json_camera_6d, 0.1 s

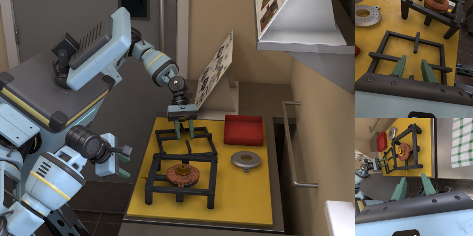R -149 139 1561, 43 38 82, 7 89 -45, 38. L 29 68 2059, 11 91 -40, -99 6 -15, 40. Base. Camera 1057, 1 -89 -46
{"right": {"position": [-0.149, 0.139, 1.561], "rotation": [0.901, -0.248, -0.355, 0.067, 0.890, -0.450], "gripper": 0.038}, "left": {"position": [0.029, 0.068, 2.059], "rotation": [0.108, -0.411, -0.905, -0.987, 0.061, -0.146], "gripper": 0.040}, "base": [0.000, 0.000, 0.000]}

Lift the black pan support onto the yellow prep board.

{"right": {"position": [-0.118, 0.135, 1.598], "rotation": [0.925, -0.169, -0.339, -0.042, 0.844, -0.535], "gripper": 0.038}, "left": {"position": [0.029, 0.073, 2.062], "rotation": [0.107, -0.415, -0.904, -0.988, 0.060, -0.145], "gripper": 0.070}, "base": [0.000, 0.000, 0.000]}
